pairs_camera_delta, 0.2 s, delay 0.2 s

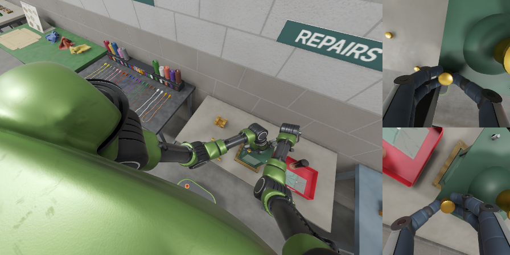R 560 120 865, -8 48 87, -99 7 -13, 16, tips 0 -17 144, 12 15 145, -12 17 146. L 387 152 848, -7 44 90, 89 43 -14, 14, tips 0 17 144, 12 -14 145, -12 -14 145. Base. Camera 1018, 0 -48 -88

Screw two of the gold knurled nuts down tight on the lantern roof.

R: position x=+0 y=+0 z=-1 rotation rx=-0.2 ry=+30.7 rz=+55.5 grip=-16 thumb thumb_x=+0 thumb_y=+12 thumb_z=-4 index index_x=+0 index_y=-7 index_z=-2 middle middle_x=+0 middle_y=-10 middle_z=-3 | L: position x=-1 y=+1 z=-1 rotation rx=-0.3 ry=+30.8 rz=+56.3 grip=-14 thumb thumb_x=+0 thumb_y=-15 thumb_z=-6 index index_x=+0 index_y=+8 index_z=-3 middle middle_x=+0 middle_y=+8 middle_z=-3 | base forward=+0 left=+0 turn_left=+0.0
